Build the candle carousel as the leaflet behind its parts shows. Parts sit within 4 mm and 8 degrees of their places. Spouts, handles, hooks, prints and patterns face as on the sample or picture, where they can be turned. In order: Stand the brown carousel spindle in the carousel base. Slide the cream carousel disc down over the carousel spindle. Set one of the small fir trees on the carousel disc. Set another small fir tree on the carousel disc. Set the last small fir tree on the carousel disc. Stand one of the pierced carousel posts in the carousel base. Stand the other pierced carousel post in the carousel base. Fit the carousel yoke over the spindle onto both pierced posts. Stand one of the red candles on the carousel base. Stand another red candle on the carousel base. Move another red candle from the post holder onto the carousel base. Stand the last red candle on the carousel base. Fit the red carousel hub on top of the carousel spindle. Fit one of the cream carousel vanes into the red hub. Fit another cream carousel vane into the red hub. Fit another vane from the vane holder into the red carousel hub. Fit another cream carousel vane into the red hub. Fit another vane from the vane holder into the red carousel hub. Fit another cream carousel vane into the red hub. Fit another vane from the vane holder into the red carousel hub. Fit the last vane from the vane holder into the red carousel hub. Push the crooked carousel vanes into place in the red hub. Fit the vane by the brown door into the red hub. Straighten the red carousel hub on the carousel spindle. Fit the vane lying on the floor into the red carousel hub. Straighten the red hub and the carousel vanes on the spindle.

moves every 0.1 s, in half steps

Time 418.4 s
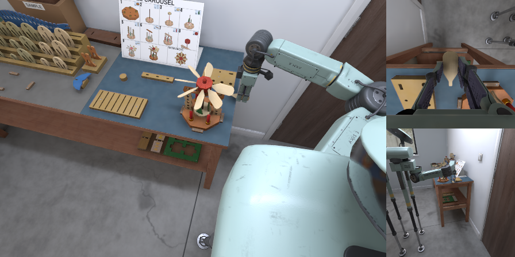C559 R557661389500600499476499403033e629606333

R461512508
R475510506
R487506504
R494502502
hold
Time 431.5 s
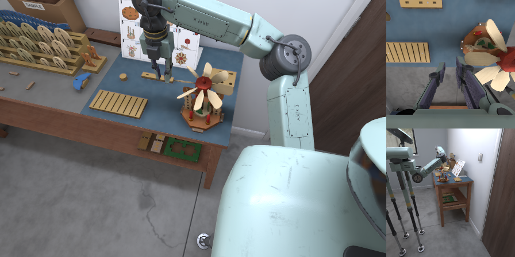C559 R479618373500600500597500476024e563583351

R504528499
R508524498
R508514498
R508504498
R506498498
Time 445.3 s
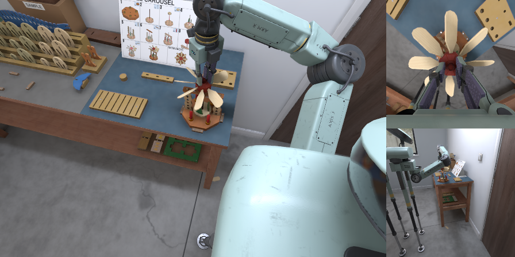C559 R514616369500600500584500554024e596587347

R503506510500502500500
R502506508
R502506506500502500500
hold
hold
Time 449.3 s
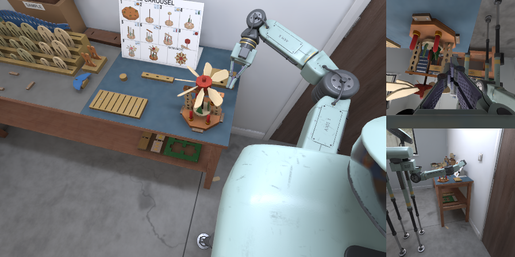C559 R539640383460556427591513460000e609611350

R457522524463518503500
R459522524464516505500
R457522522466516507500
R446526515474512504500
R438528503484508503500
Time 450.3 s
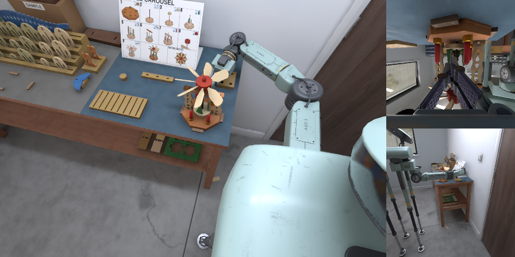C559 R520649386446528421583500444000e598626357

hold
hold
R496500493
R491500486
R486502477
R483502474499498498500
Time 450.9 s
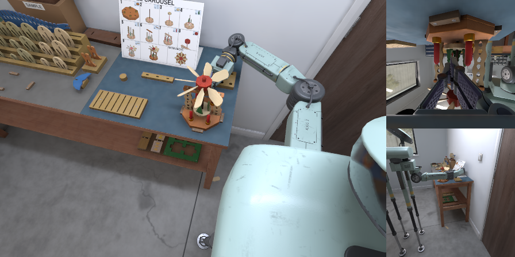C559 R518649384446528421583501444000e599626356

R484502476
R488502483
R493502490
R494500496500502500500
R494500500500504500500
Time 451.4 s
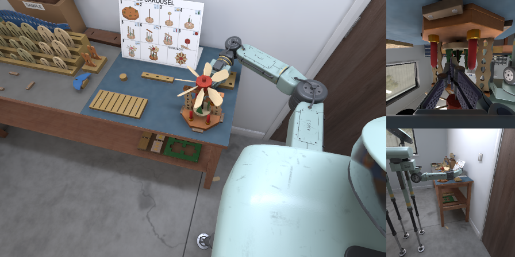C559 R515650380446528420583500444000e601626355

R493500498500506500500
R492500496
R492500496500504500500
R493500498
R495500497
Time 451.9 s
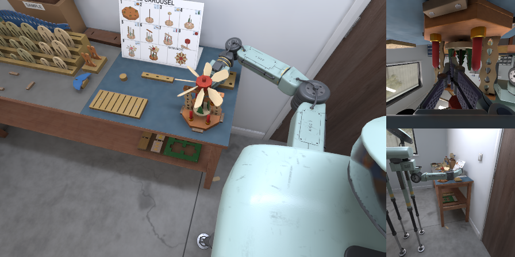C559 R513650379443528422581500441000e602626355

R495500497
hold
hold
hold
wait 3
R499500498
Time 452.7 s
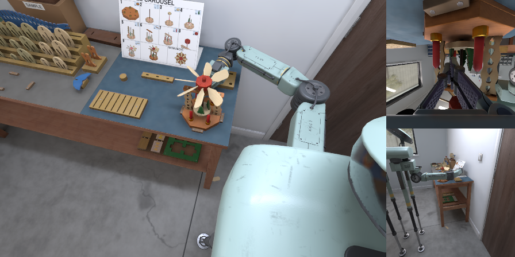C559 R513650379443528422581500441000e602626355

R497500499
hold
hold
R503500501
R505500503
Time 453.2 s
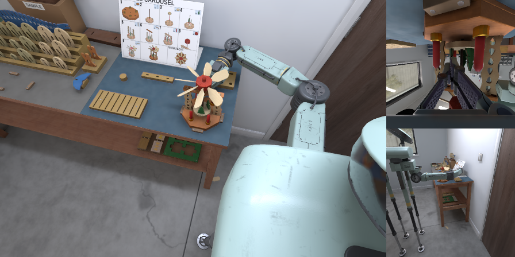C559 R513650379443528422581500441000e602626355

R511500513
R518498524
R529496537
R540492546
R560484548505500496500
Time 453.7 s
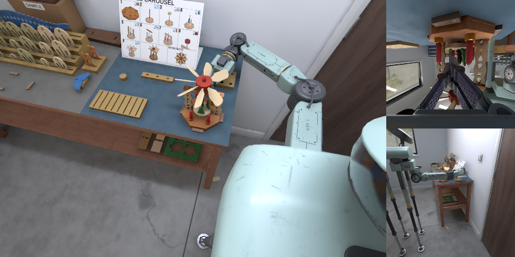C559 R520648387443528423581500441000e600626356

R576478541510500491500
R590478526518500484500e524448488
R590490507526500477500
R587506484529500474500
R584522469529502474500
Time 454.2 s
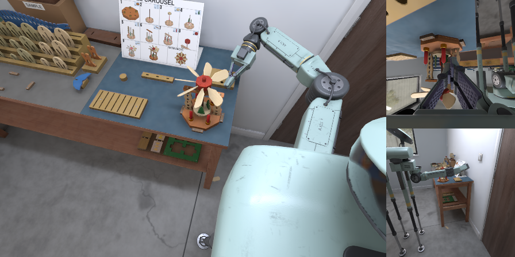C559 R543646389450552431580497440000e608614351

R587532457529506474500
R587536451530510476500
R588542448527514479500
R590548448524520484500
R583560452519526488500
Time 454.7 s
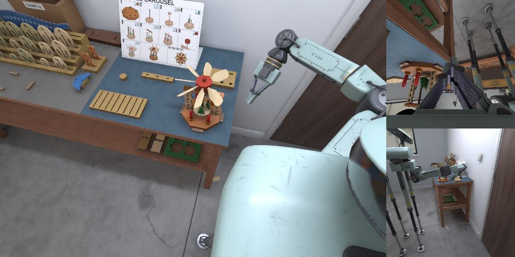C559 R566658376454576453571499429000e633604328

R574572455515528489540
R561588461511532490540
R547596470510534491540
R531606479507534489540
R517608488505530488540
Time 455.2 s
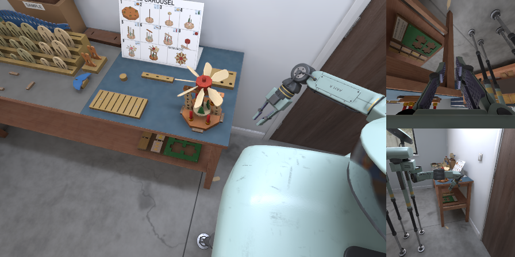C559 R578682368451584474547500412027e647606307

R506614494505528484533
R501616497506526479500
R499614498508522474500
R499612498509518470500
R500610500510512465500
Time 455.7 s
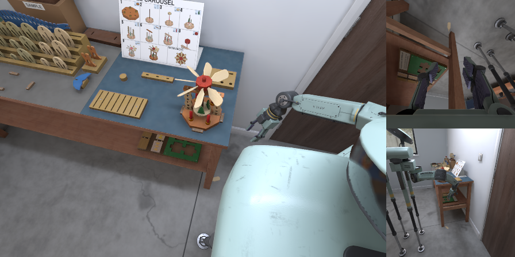C559 R579713367466593488528498404056e645609311

R500606500511508463500e455490575
R501602497512504460500e458512572
R501596497513502462500e469546560
R500602500513500469500e479582547
R500608500509500476500e490608528
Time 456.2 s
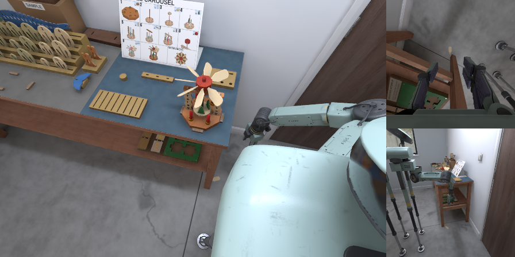C559 R579740367496600499526500403056e637617327

R499616498506500486500
R497614499e501628489
R497616497e501644470
R497614497e491624473
R499614496e480608477
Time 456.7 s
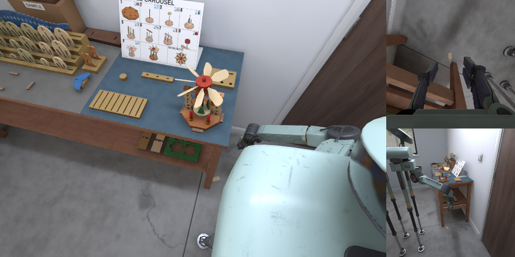C559 R578770366500600500526500403056e635649325

R497616497e473606475
R499614496e467594481
R497612499e458582488
R497604499e459586476
R497588497e462574474
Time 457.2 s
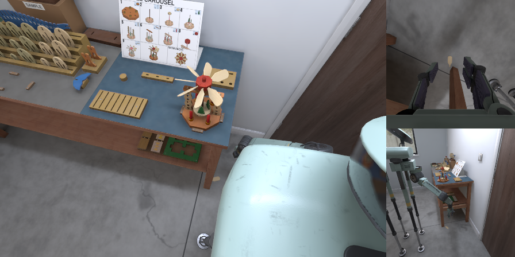C559 R577799366500600500526500403056e625674321

R499566496
R500540500
R500520500
hold
hold
hold
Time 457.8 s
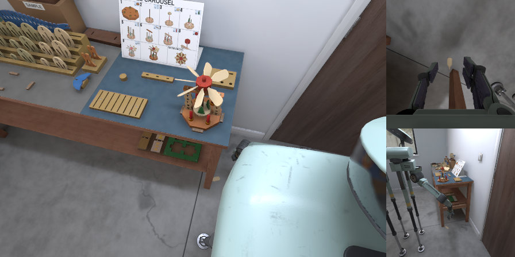C559 R577807365500600500526500403056e620681319

R503502501
R501508502e500508500
R500520500e500520500
R499530498e502532499
R500538500e502538499
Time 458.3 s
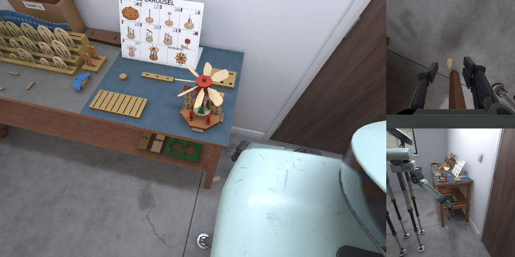C559 R577811365500600500526500403056e620685319

R500548500e498546501
R500554500e494550500
R500554500e494550500
R498546501e498544501
R500540500e502542499
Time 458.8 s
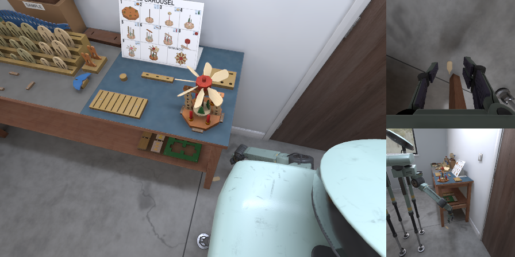C559 R577824365500600500525500403056e619698319

R500542500e502542499
R500544500e500544500
R500542500e500542500
R500538500e502540499
R500540500e500542500
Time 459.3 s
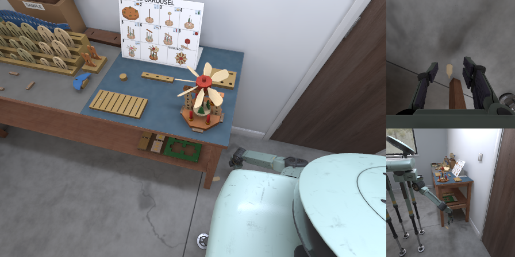C559 R577835365500600500525500403056e619709319

R500546500e498544501
R500542500e500542500
R500542500e500542500
R500542500e500542500
R500542500e500542500
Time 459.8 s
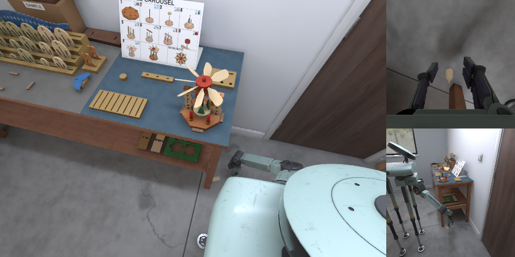C559 R577847365500600500525500403056e619720319

R500540500e502542499
R500540500e502542499
R500544500e500544500
R500542500e500542500
R500542500e500542500
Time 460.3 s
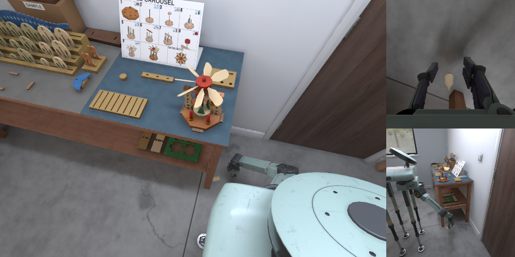C559 R577858365500600500525500403056e619731319

R500538500e503540501
R499530498e508536499
R500518500e506522500
Re503510501
hold
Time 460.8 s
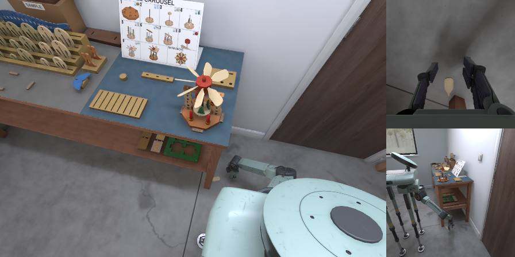C559 R577864365500600500525500403056e620739319

hold
R491508499
R482516497
R469528495
R458536495500502500500
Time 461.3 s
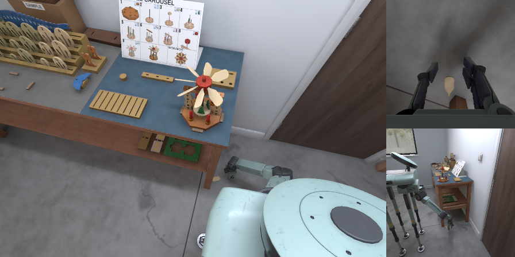C559 R572868365500600500525500403056e617741320

R451540493
R451538493
R453530492
R455524491501502502500
R459516490
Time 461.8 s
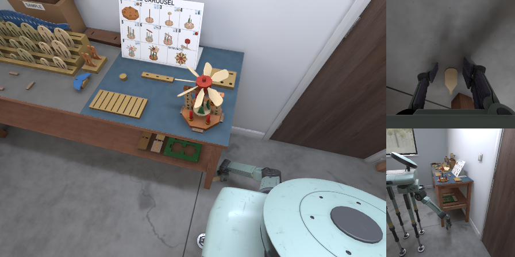C559 R560877363500600500524500403056e606749321

R461512489500500500500
R470508493
R477506495
R487504498
hold
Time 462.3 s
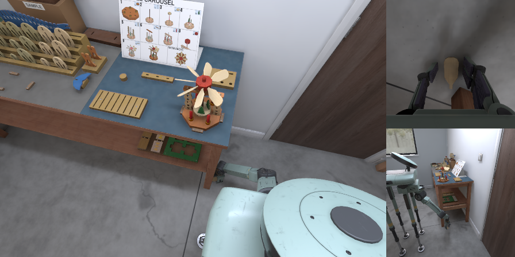C559 R554878361500600500524500403056e601751321

hold
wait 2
R499502498500500500493
R499502498500500500484
R499502498
R499502498
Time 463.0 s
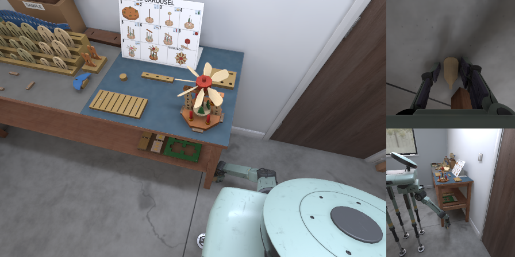C559 R554878361500600500524500403041e601751321

hold
hold
R500500500500500500489
hold
hold
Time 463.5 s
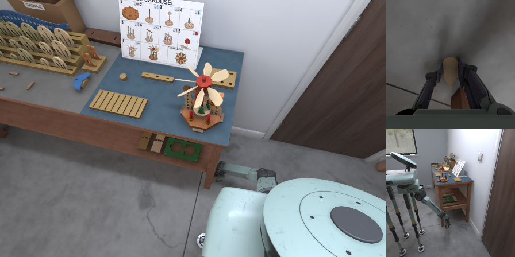C559 R554879361500600500524500403033e601751321

hold
hold
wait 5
R503494501
R507488502
R521484506
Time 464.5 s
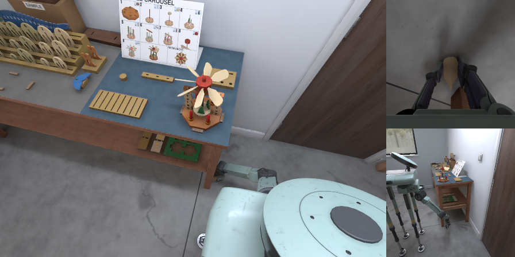C559 R554877361500600500524500403033e602751321

R534482508
R549476514
R555470516
R563458520500502500500
R561444520500506500500
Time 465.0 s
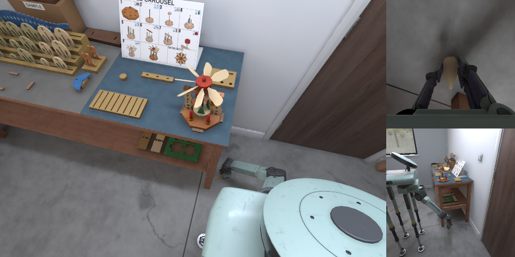C559 R567870364500600500524500403033e613745320

R554430523498512501500
R548424525498516501500e552450500
R540428521500516500500
R532442515500512500500
R522462510498508501500
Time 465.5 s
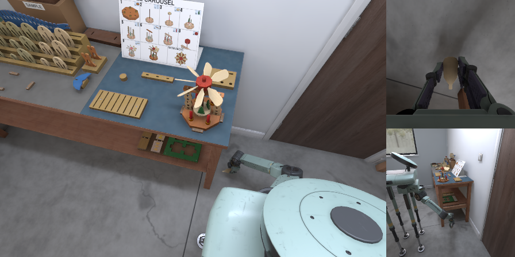C559 R579852369499600500512500401033e626733318

R513474508
R506488504500502500500
R503494503
hold
hold
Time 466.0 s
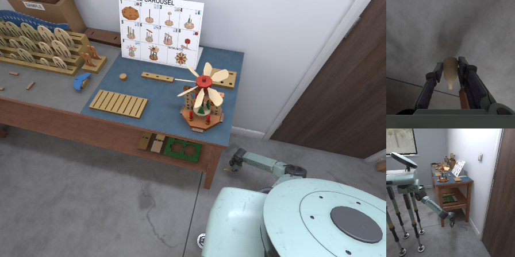C559 R581849371499600500510500400033e628731318

hold
hold
hold
R500502500
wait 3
R500498500
R500490500e499490503
R500480500e499480503
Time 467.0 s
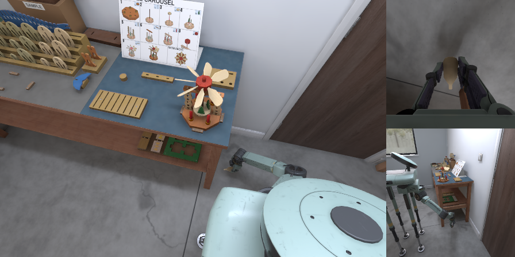C559 R581848371499600500510500400033e628730318

R500470500e498470501
R500462500e498464501
R500452500e500456500
R500446500e503450501
R500446500e504450501
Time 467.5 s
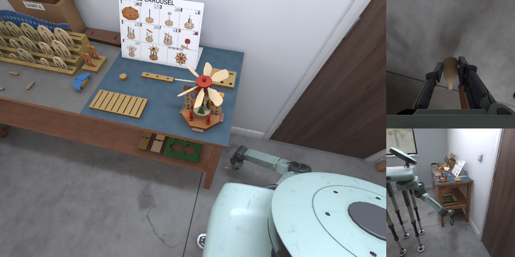C559 R581837371500600500510500400033e628719318

R500454500e500456500
R498456501e498458501
R500456500e498456501
R500456500e499456503
R500456500e500456500
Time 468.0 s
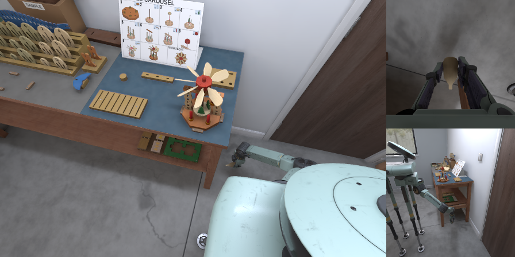C559 R581824371499600500510500400033e629707318

R500456500e500456500
R500456500e498456501
R500454500e498454501
R497454499e498456501
R500454500e498454501
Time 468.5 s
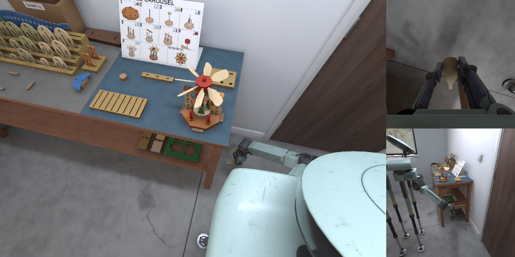C559 R580812371499600500510500400033e629695318

R500456500e498456501
R500454500e500454500
R500452500e501454502
R500456500e501456502
R500460500e498460501
